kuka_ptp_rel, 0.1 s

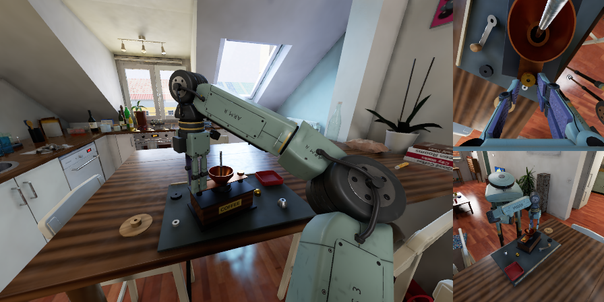R joints 30 124 -61 90 -52 112 112, 594 193 130, 0 3 -100, -58 -82 -2, 32. Torso joints 599. Base. Head 13 19. Camera 247 21 352, 92 21 -32, 22 -97 0

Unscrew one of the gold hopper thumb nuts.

PTP_REL {A1 0.04, A2 0.07, A3 -0.26, A4 -0.54, A5 0.07, A6 0.01, A7 9.56}
